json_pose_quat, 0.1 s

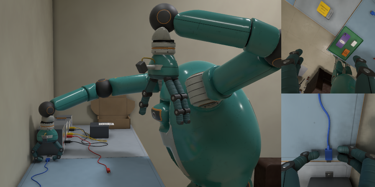R 628 -220 765, 0 -1 -100, 100 2 0, 41, tips 0 -29 131, 12 29 132, -12 29 132. L 265 471 1092, 0 0 -100, 50 -87 0, 126, tips 0 75 145, 12 -74 147, -12 -74 147. Base. Camera 447 1248 1224, -16 -98 -10, -99 16 1
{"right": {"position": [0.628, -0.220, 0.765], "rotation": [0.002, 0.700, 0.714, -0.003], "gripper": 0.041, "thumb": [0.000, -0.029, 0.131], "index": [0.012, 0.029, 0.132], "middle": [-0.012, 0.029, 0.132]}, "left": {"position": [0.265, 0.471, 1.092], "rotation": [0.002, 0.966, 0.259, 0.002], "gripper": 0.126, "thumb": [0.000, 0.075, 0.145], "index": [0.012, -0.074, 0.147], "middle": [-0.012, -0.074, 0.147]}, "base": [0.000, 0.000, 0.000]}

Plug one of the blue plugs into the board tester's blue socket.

{"right": {"position": [0.628, -0.220, 0.762], "gripper": 0.001, "thumb": [0.000, -0.004, 0.117], "index": [0.012, 0.006, 0.121], "middle": [-0.012, 0.006, 0.121]}, "left": {"position": [0.266, 0.472, 1.092]}}
